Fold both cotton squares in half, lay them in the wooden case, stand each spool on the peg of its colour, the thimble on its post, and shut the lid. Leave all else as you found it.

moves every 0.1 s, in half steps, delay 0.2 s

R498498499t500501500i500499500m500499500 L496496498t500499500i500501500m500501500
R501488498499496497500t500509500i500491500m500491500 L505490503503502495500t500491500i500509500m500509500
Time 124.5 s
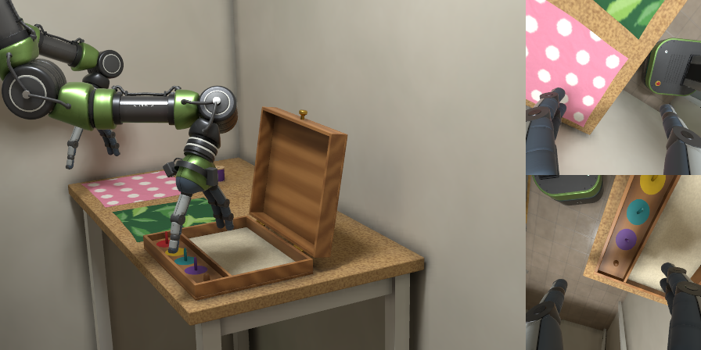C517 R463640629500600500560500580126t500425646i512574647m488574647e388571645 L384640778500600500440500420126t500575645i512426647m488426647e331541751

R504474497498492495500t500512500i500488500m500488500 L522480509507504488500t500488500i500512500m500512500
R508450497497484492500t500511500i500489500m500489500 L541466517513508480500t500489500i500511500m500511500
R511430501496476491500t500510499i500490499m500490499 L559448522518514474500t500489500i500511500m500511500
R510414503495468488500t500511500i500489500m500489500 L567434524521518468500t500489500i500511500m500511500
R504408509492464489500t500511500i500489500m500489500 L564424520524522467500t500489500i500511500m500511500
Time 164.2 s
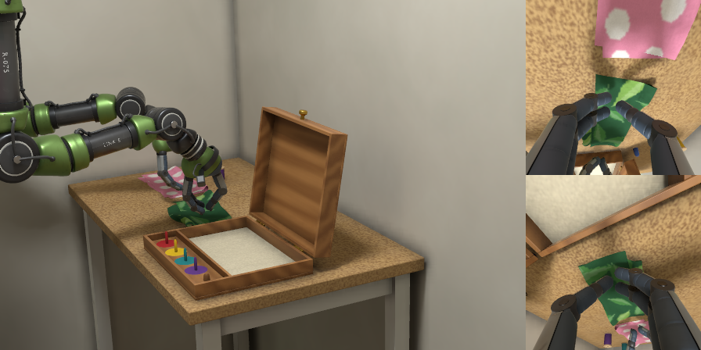C517 R459656719501596528401504488000t500492643i512510645m488508645e369604654 L441656766523596484589486544007t500512645i512489646m488489646e327605757

R496504498 L496504498
R496514498 L496512498
R496528500501500498500 L496526498
R496538500 L496536498
R496540500 L497540496500502500500
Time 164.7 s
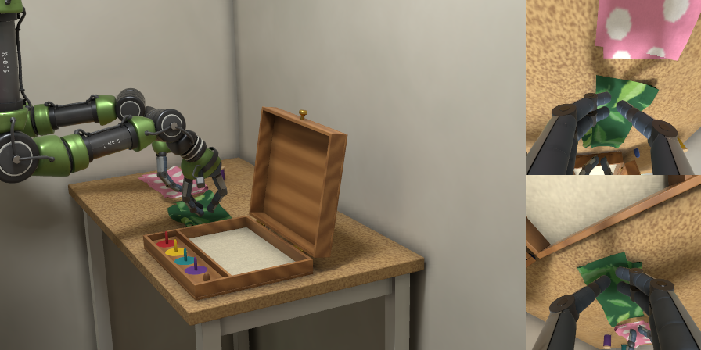C517 R459657719501596528401504488007t500487646i512512647m488512646e369604654 L441657766523596484589486544007t500513646i512488646m488488646e327605757

R498534499 L496534498
R498524499 L498522499
hold
R496504498 L496504498
R493504496 L494502499
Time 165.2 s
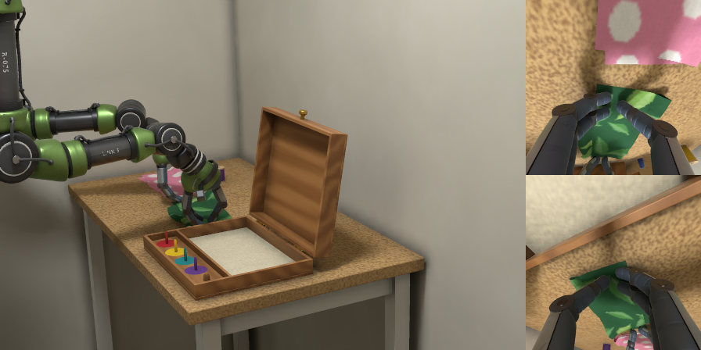C517 R459664719501596528401505488008t500487646i512512646m488512646e369604654 L441664765523596484589486543007t500513646i512488646m488488646e327605757

R489504494 L488502496
R484502492i500502501 L482502495
R481502490 L477500492i500497501
R475502487i500505502 L473500491i500496502
R473502486i500506502 L473500491i500495502
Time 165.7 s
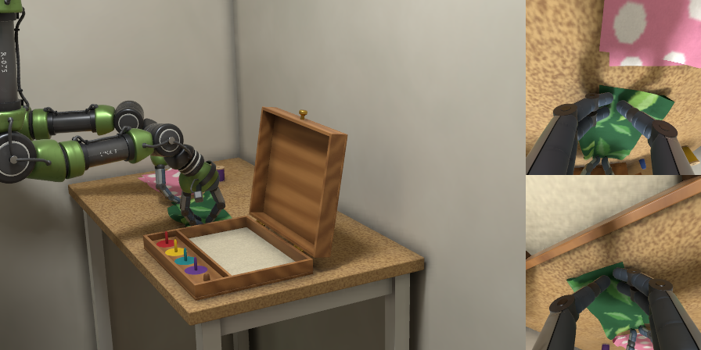C517 R457665719501596528401505488006t500487646i512508645m488512646e368604653 L439665765523596484589486543006t500513646i512491645m488488646e326605757

R473502486i500507502 L473500491i500495502
R475500487i500508503 L475500491i500494503
R478502491i500508503 L477500492
R481502492i500508503 L482500495i500493503
Ri500509503
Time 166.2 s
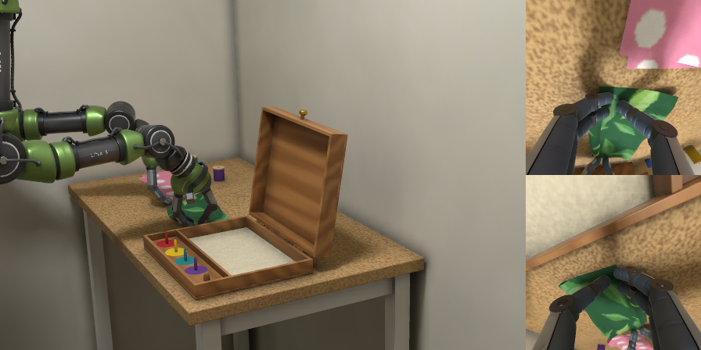C517 R453665716502596528401505488006t500487646i512509645m488512646e364604650 L434664763523596484589486543006t500513646i512491646m488488646e321605757

R491496495 L494494499i500492503
R495484497i500510504 L496484498
R495466497i500510504 L496466498i500492502
R498446499500502500500i500505502 L498446499i500497500
R498438499i500496499 L498438499i500503499
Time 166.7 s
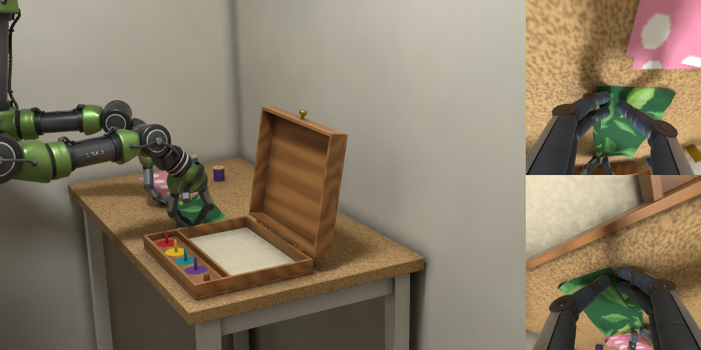C517 R451664715501596528401505488010t500487646i512516648m488512646e362603649 L433663762523596484589486543009t500513646i512485648m488488646e319604757

R498444499i500494498 L500444500i500504498
R497460501i500494498 L500460500i500504499
R497478501 L500476500
hold
R498496499
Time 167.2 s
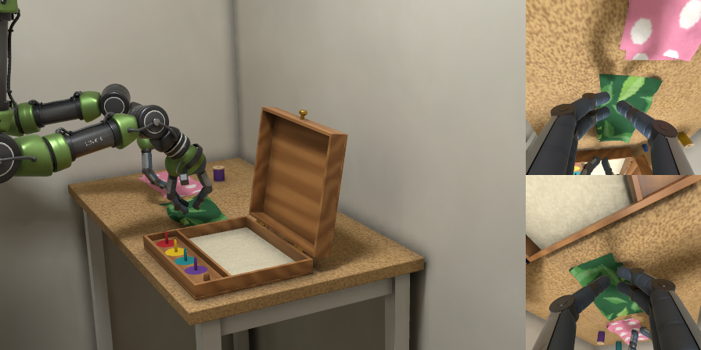C517 R451653715502596528401505489008t500487646i512513647m488512646e362603648 L433653762523596484589486543008t500513646i512487647m488488646e318604757

hold
hold
R500492513498498499500t500496500i500503500m500504500 L497494510500498500500t500504500i500496500m500496500
R499484531t500488500i500512500m500512500 L500488522501496503500t500513500i500488500m500487500
R499472558494494499500t500482500i500518500m500518500 L500480543502494505500t500518500i500482500m500482500
R498466580491494500500 L504474561503490506500
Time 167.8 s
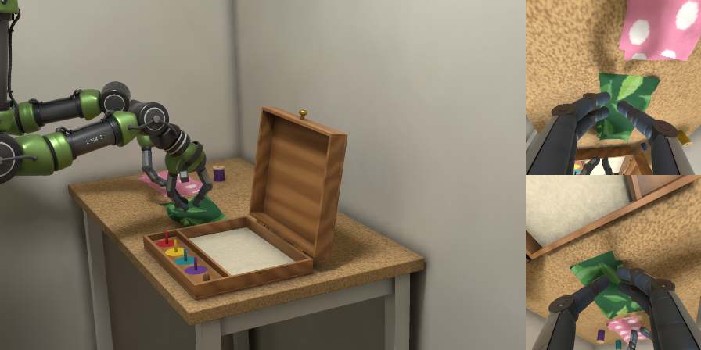C517 R451652716502596527401505488011t500485646i512514647m488513646e362603648 L433652763523596484589486544011t500515646i512486647m488487646e318604757

R500462604489492499500 L503470581504488509500
R501466618488490501500 L505468593506486510500
R501472627488490501500 L505472602505484512500
R500482629487490500500 L505478607507484513500
R499488631488490498500 L504486608507484513500
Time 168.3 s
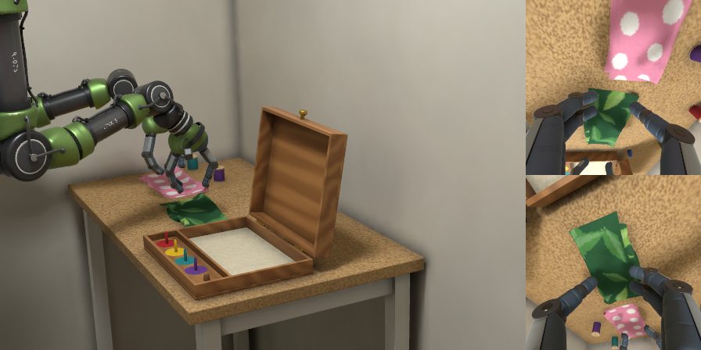C517 R451646735501598521402504482044t500469646i512530647m488530647e374605656 L433646778518598488586490550044t500531646i512470647m488470647e324605757

R499494631488488498500 L504490608507484513500
R499496631489488499500 L504494608507484513500
R499498631488488501500 L504498608507484513500
R499496631488490501500 L504498608507484513500
R500496629487490500500 L505498607507484513500
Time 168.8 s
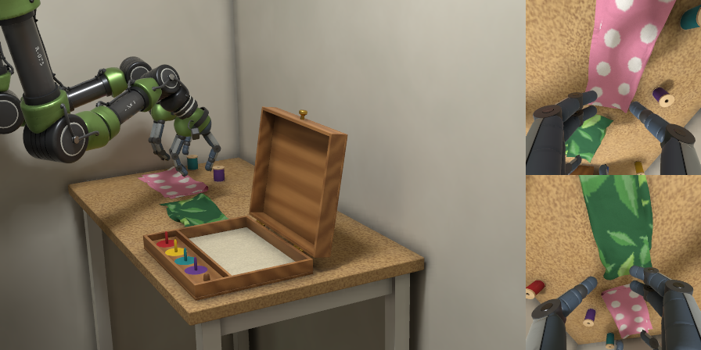C517 R451644762500599511403503474045t500469646i512531647m488530647e388602677 L434644801510599493580496559045t500531646i512469647m488470647e335604760

R498496623488490498500 L504498599508484511500
R500496613489490499500 L504498588506486510500
R500496590492492498500 L500498568505490507500
R498496564 L502496548503492506500
R498498535498498499500 L500498525
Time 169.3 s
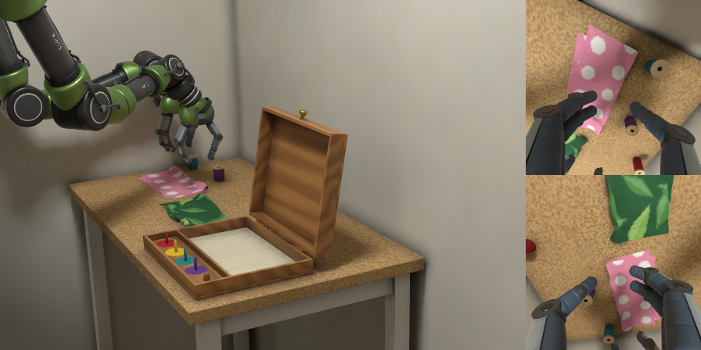C517 R451644789500600502406500467045t500469646i512531647m488530647e397592701 L435644823502600498573500568045t500531646i512469647m488470647e346602768

L500498509
hold
hold
hold
hold
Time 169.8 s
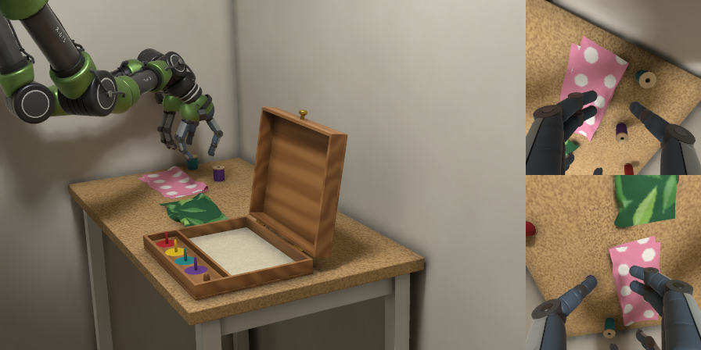C517 R451644795500600500406500466045t500469646i512531647m488530647e399586710 L435644827500600499572501570045t500531646i512469647m488470647e349601771

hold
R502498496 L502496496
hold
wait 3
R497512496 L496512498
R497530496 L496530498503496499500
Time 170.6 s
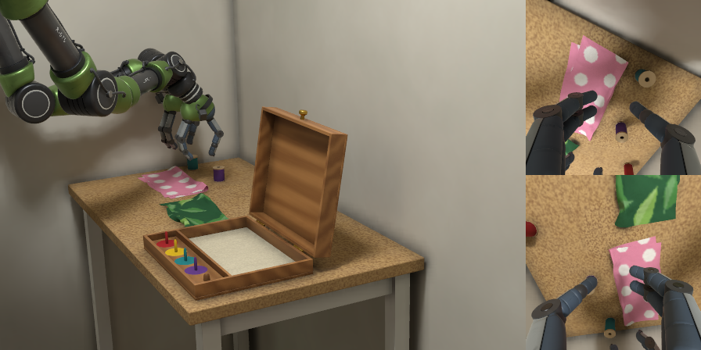C517 R451644795500600500406500466045t500469646i512531647m488530647e399586710 L436644827500600499572501570045t500531646i512469647m488470647e350601771

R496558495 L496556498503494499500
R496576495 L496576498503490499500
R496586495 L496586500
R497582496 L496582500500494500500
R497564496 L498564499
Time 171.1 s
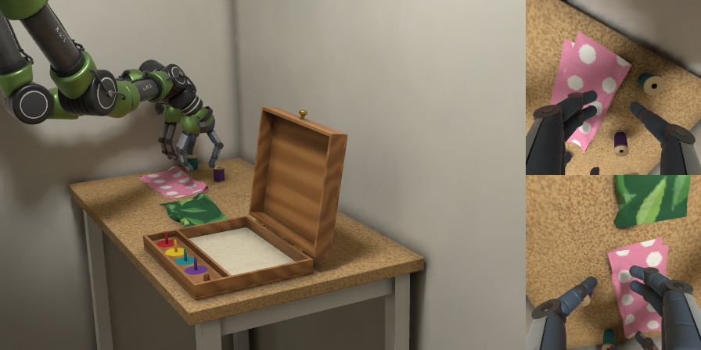C517 R451654795500600500406500466045t500469646i512531647m488530647e399586710 L435654828500600500569500572045t500531646i512469647m488470647e349601770

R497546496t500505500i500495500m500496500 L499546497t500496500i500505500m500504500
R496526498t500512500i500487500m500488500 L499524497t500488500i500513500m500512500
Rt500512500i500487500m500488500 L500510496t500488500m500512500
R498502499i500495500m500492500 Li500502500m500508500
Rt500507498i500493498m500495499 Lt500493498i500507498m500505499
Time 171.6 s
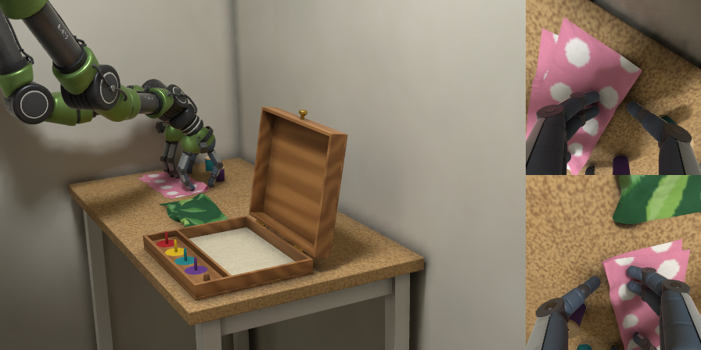C517 R451665795500600500406500466032t500476646i512525647m488524647e400584713 L435665828500600500568500574032t500525646i512475647m488476647e349601770

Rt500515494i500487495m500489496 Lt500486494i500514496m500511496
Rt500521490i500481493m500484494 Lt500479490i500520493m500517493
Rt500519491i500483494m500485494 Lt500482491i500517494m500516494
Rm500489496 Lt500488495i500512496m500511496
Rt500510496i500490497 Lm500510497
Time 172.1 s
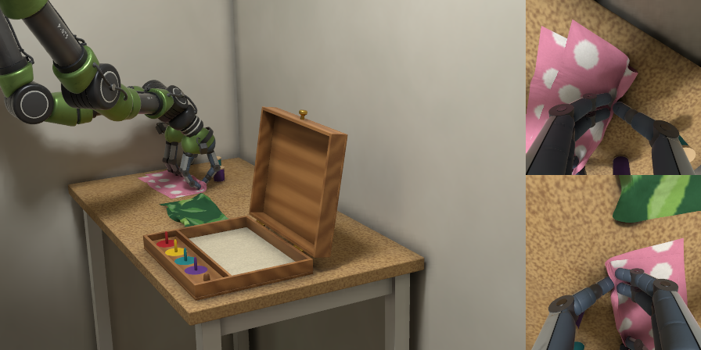C517 R451666795500600500406500466000t500495640i512509643m488510643e400583713 L435666828500600500568500574000t500506640i512491643m488490643e349601770

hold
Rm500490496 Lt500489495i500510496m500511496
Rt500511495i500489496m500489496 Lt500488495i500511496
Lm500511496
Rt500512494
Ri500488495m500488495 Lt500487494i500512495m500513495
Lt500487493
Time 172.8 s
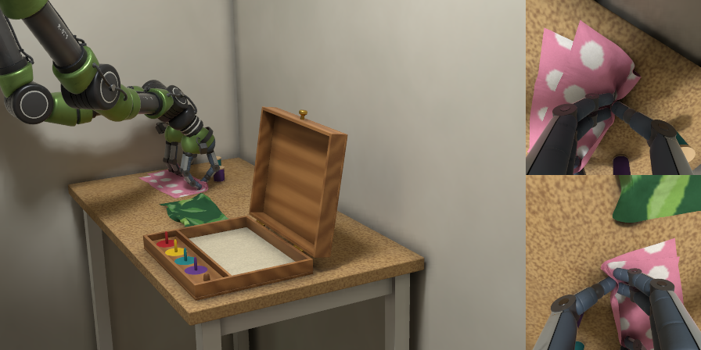C517 R451666795500600500406500466000t500495641i512508644m488509644e400583713 L435666828500600500568500574000t500506641i512492644m488491644e349601770

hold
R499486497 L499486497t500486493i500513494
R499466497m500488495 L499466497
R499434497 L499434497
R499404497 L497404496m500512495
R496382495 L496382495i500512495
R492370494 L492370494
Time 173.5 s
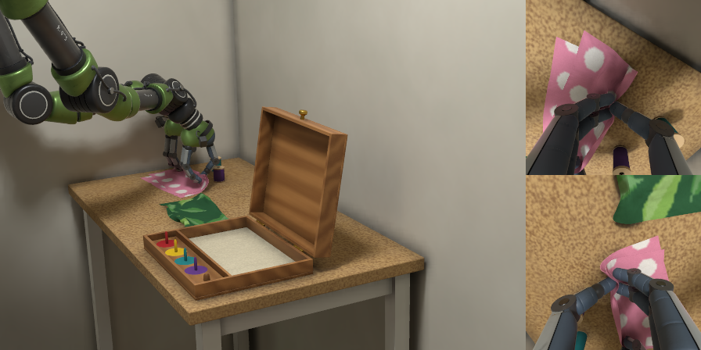C517 R451659795500600500406500466000t500495641i512508644m488508644e400585712 L435659827500600500568500574000t500504641i512493644m488493644e349601770

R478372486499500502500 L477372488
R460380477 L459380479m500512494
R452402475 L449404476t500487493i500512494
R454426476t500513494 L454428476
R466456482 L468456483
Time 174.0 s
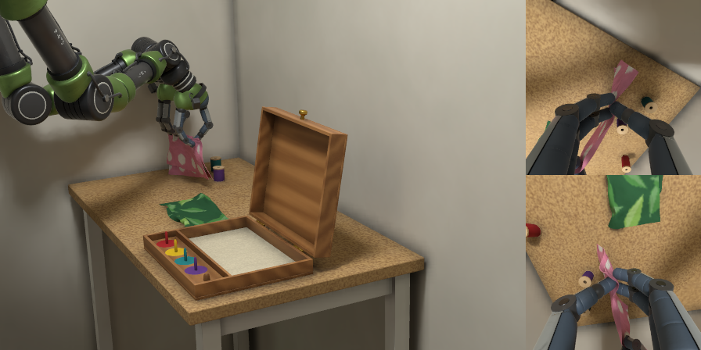C517 R447634793500600500406500466000t500495641i512508644m488508644e397588708 L431634825501600500568499574000t500504641i512494644m488493644e348602770

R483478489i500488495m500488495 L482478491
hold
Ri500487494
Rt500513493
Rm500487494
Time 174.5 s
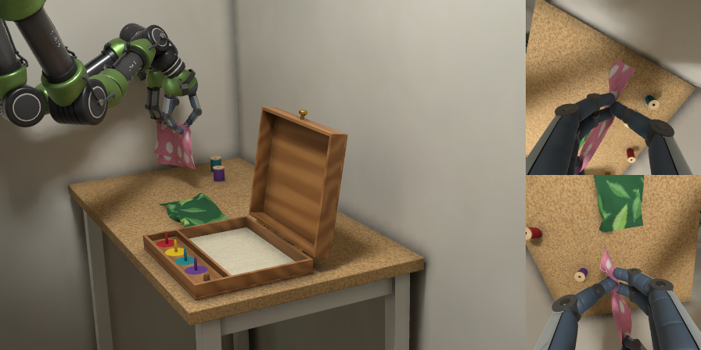C517 R442626790500600500406500466000t500495641i512508645m488509644e394590706 L426627823500600500568500574000t500504641i512494644m488493644e345602768

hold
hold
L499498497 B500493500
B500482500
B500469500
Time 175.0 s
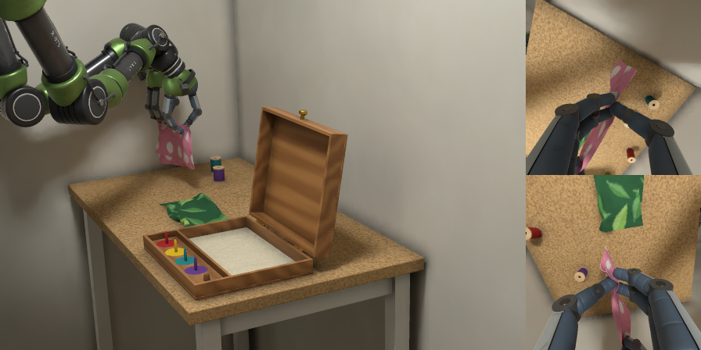C517 R441626790500600500406500466000t500495641i512508645m488508644e394590706 L426626823500600500568500574000t500504641i512494644m488493644e345602768

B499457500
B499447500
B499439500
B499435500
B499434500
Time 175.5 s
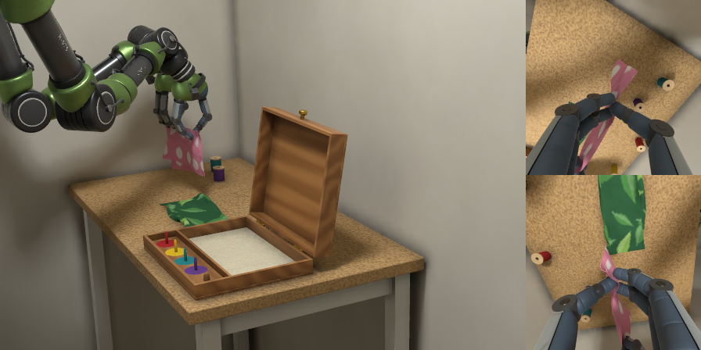C517 R450626772500600500406500466000t500495641i512508645m488508644e402590690 L435626804500600500568500574000t500504641i512494644m488493644e353602752

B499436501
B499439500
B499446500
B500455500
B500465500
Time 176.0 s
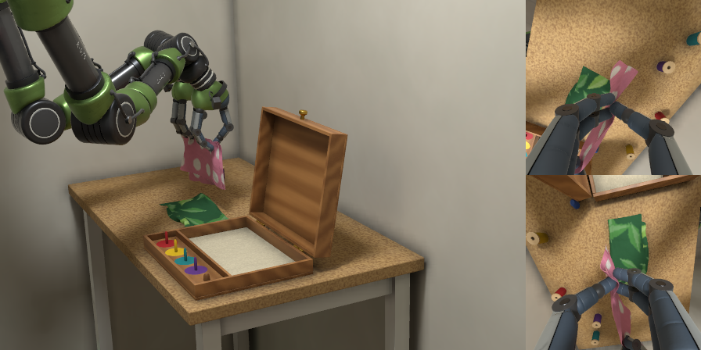C517 R465626742500600500406500466000t500495641i512508645m488508644e416590660 L449626774500600500568500574000t500504641i512494644m488493644e367602722

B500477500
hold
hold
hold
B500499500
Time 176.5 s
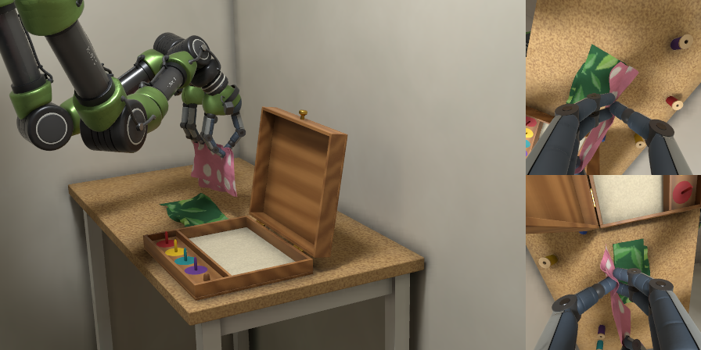C517 R471626729499600500406500466000t500495641i512508645m488508644e423590646 L455626762500600500568500574000t500504641i512494644m488493644e374602708

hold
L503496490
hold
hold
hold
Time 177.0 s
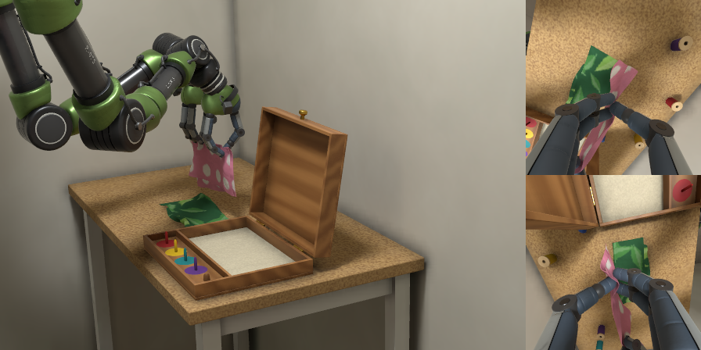C517 R471626730500600500406500466000t500495641i512508645m488508644e423590646 L455626762500600500568500574000t500504641i512494644m488493644e374602708

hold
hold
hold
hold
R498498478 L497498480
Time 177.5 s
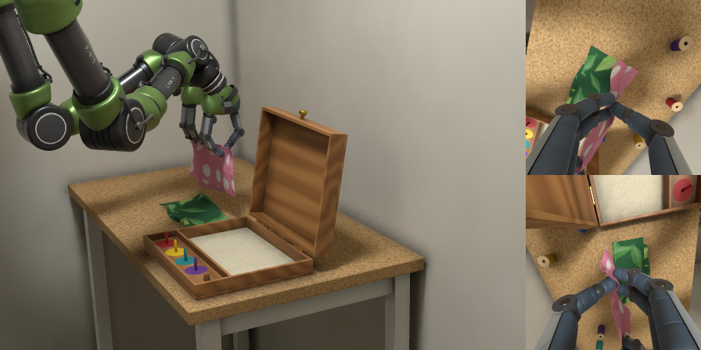C517 R470626730500600500406500466000t500495641i512508645m488508644e423590646 L455627763500600500568500574000t500504641i512494644m488493644e374602708

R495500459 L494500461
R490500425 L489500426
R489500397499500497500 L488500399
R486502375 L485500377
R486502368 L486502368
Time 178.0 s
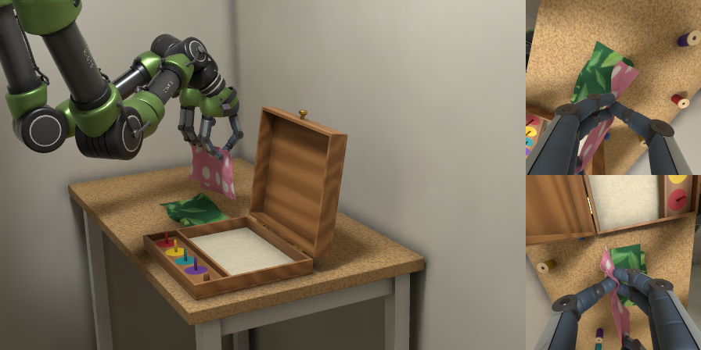C517 R470626723500600500406500466000t500495641i512508645m488508644e422593641 L454627755500600500568500574000t500504641i512494644m488493644e372603706

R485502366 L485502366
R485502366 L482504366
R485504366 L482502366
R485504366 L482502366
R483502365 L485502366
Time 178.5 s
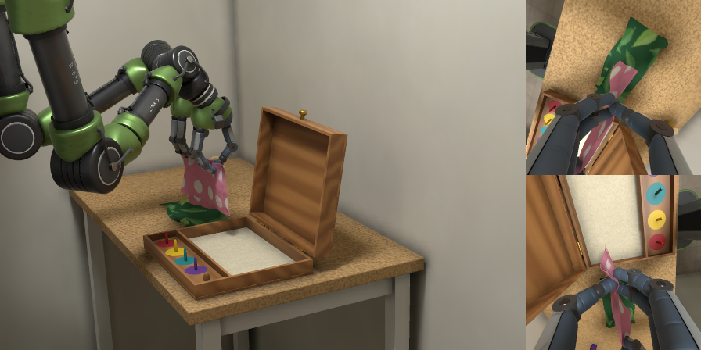C517 R467627696501600500406501466000t500495641i512508645m488508644e415602620 L451627728500600501568499574000t500504641i512494644m488493644e362605698

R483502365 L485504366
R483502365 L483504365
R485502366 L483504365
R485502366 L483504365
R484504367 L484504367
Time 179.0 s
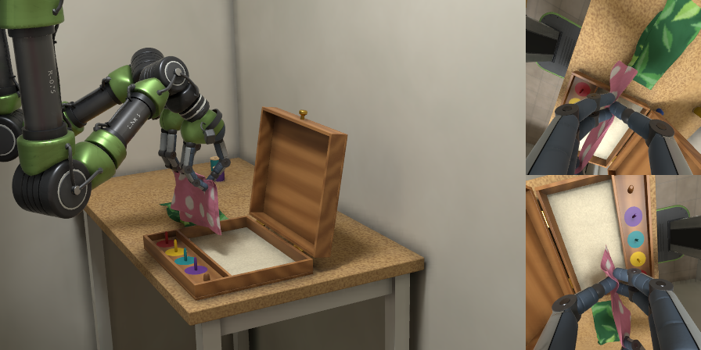C517 R464628668501600500406501466000t500495641i512508645m488508644e404605597 L449628700501600501568499574000t500504641i512494644m488493644e357605697

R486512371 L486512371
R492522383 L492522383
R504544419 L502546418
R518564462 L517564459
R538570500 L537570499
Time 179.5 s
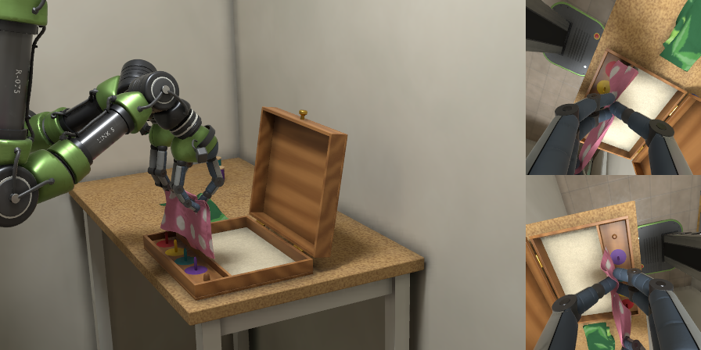C517 R462630641500600500406500466000t500495641i512508645m488508644e387601580 L447631674500600501568499574000t500504641i512494644m488493644e360605695

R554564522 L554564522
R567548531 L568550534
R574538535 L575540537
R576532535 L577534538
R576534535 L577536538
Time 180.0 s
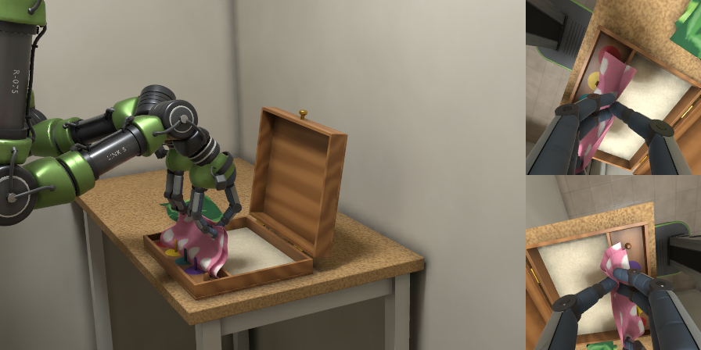C517 R472643642500600499406500466000t500495641i512508645m488508644e386602583 L456643674500600500568500574000t500504641i512494644m488493644e365604693

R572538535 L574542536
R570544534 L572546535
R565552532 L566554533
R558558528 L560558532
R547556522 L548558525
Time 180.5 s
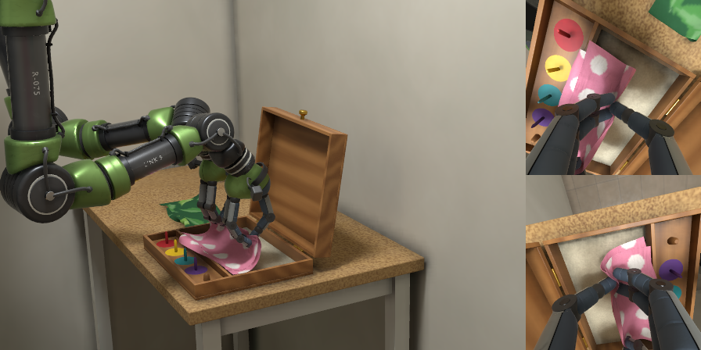C517 R488652649500600499406500466000t500495641i512508645m488508644e399604594 L472652681500600500568500574000t500504641i512494644m488493644e376603691

R535548516 L535548519t500488494m500512495
R520530508t500506497i500493497m500493497 L521532511t500494497i500506497m500506497
R507514504t500494502i500503500m500503500 Lt500507502i500495500m500496500
Rt500485504i500511502m500511502 Lt500516504i500488502m500488502
Rt500483504i500512502m500512502 Lt500518504i500486502m500487502
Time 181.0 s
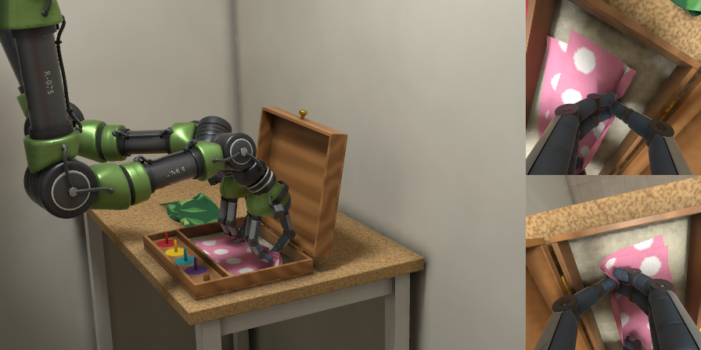C517 R496662653500600499406500466000t500495641i512508645m488508644e407605599 L480662686500600500568500574000t500504641i512493644m488493644e384600691

Lt500513503i500490502
Rt500495501m500504501 Lt500505501m500495501
hold
hold
hold
L497498501
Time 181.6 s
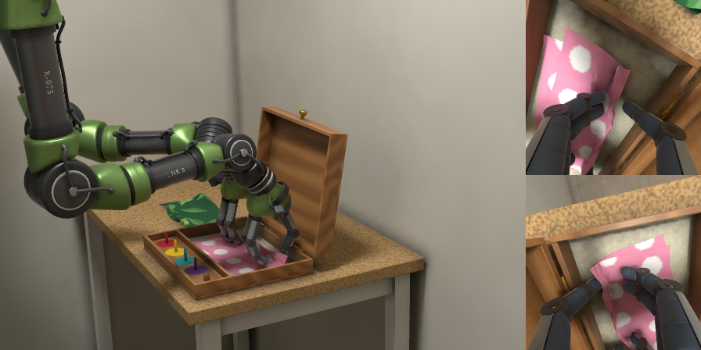C517 R496662653501600500406500466024t500479645i512520646m488520647e407605600 L481662686500600500568500574024t500521645i512480646m488480647e384600691

hold
R496498503 L496498503
L496498503
hold
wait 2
R509490505 L508490506
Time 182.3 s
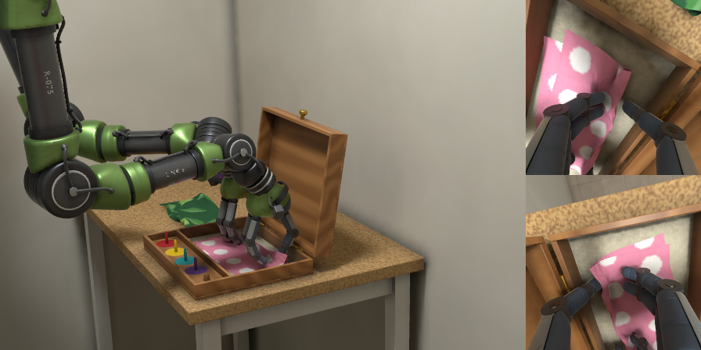C517 R496662654501600500406500466024t500479645i512520647m488520647e407605600 L480662686500600500568500574024t500521645i512480646m488480647e384600691

R516478508 L515476510
R515444510 L512442511
R503412508t500496500i500504500m500504500 L500408509t500505500i500495500m500495500
R483384511500502500500t500490500i500510500m500511500 L482382513t500510500i500489500m500490500
R463374519i500510500m500510500 L462372521500498500500i500490500
R450372526 L448372529
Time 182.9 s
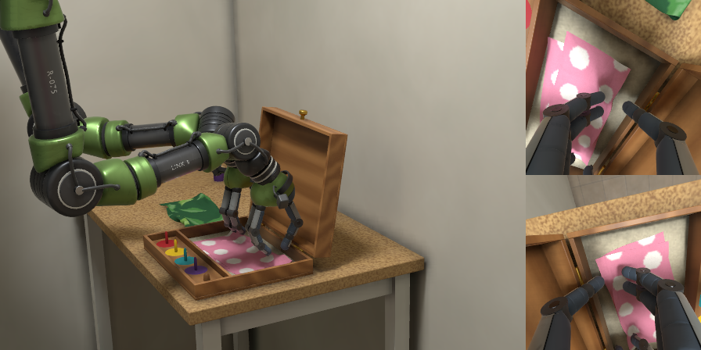C517 R498655655501600500406501466026t500478645i512521647m488521647e410605601 L482655688500600500567500574026t500522645i512479646m488479647e385600691

R443374531499502502500 L443372536m500497500
R442376533499504502500t500499500 L441376539
R441378535 L442376542
R441382544500504500500 L440382550499498502500
R440390554502504501500 L438390562
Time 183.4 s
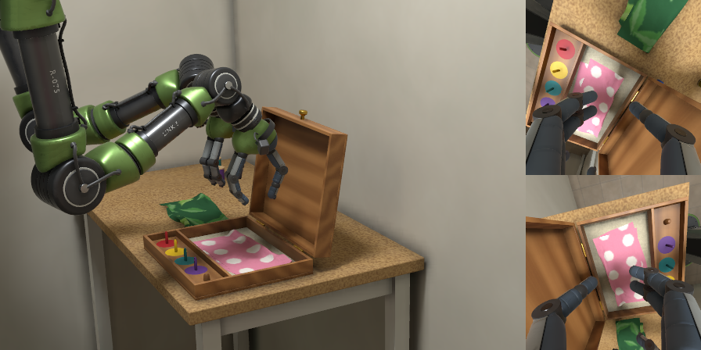C517 R489629660501600500405501467045t500469645i512530647m488530647e411604603 L473628693501600500567500574044t500531645i512470647m488470647e381601693

R437406573501506503500 L437410582
R436426593501506503500 L438430601502496501500
R440452611499506502500 L442456619
R442474623499506502500 L447478628502496501500
R449496627500508500500 L451498632
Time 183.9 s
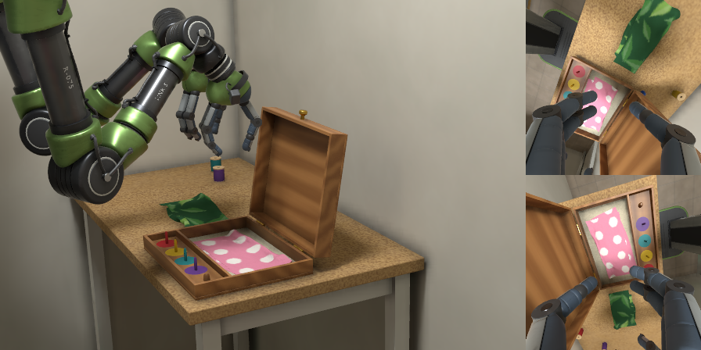C517 R477607672500600500404500471045t500469645i512531647m488530647e417603613 L461607707501600499566500575045t500531645i512469647m488470647e379602696

R455512628502508501500 L457514633500496500500
R465536622502508501500 L467536627
R477558617502506501500 L478558619
R491582604 L492582606502498501500
R503598590500504500500 L503596594
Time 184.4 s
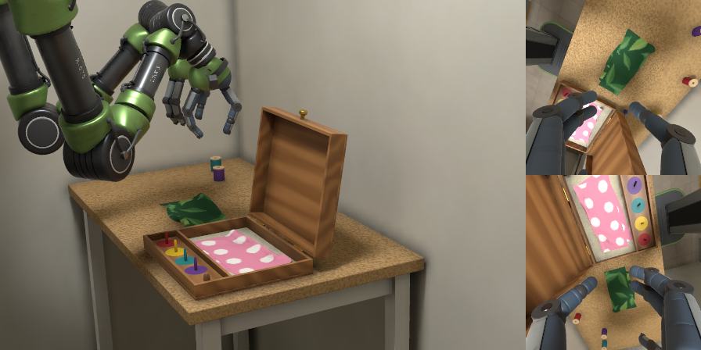C517 R467606698500600500403500476045t500469645i512531647m488530647e419598629 L451606735500600499564501577045t500531645i512469647m488470647e374603702

R511608578 L512608585
R516612574503504499500 L515614578503498499500
R518612568 L518614573
R517604563503504499500 L518606566501498498500
R514586550 L515586553
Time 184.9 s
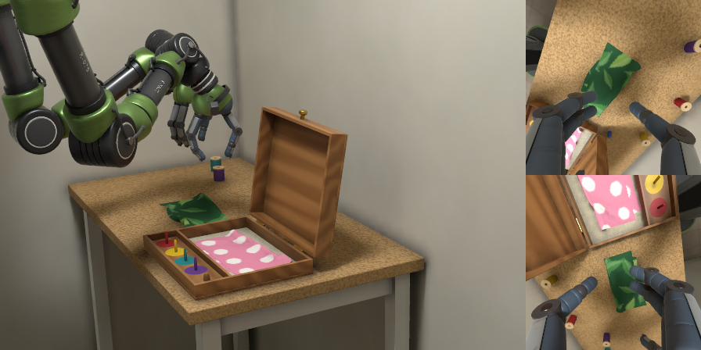C517 R467626718500600499402499479045t500469645i512531647m488530647e420595638 L451626756499600499563501578045t500531645i512469647m488470647e370603704

R511562535 L511562540
R506536519 L507536522
hold
hold
hold
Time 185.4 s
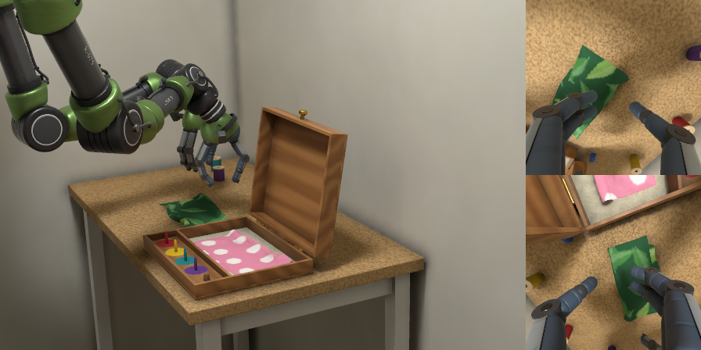C517 R469643729500600499402499481045t500469645i512531647m488530647e422591645 L454644767500600499562501578045t500531645i512469647m488470647e372603707

hold
L499498497
hold
hold
R502498496 L501498494
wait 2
